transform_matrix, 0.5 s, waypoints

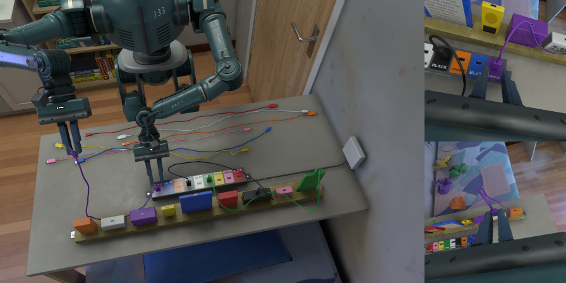R 606 -197 364, 70 1 -71, 1 -100 0, 10. L 569 -34 65, 69 -1 -73, 1 -100 1, 23. Base. Camera 1072 66 1052, -52 10 -85, 18 98 0
right matrix: 0.710 0.010 0.704 0.606 0.006 -1.000 0.008 -0.197 0.704 -0.001 -0.710 0.364; gripper: 0.010
left matrix: 0.727 0.007 0.687 0.569 0.015 -1.000 -0.006 -0.034 0.686 0.014 -0.727 0.065; gripper: 0.023
base: 0.000 0.000 0.000

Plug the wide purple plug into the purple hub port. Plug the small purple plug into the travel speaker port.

right matrix: 0.712 0.015 0.702 0.617 0.013 -1.000 0.008 -0.141 0.702 0.004 -0.712 0.297; gripper: 0.000
left matrix: 0.725 0.010 0.689 0.515 0.012 -1.000 0.002 -0.013 0.689 0.007 -0.725 0.164
